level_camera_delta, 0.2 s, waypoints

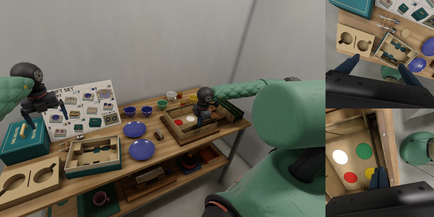R 240 661 757, 0 100 0, 44 0 -90, 2. L -462 459 526, 0 100 0, 85 0 52, 110. Base. Camera 755, 1 59 81, 100 -2 0

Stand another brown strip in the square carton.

R500522500500499500498 L500500500500500500500 B500500500
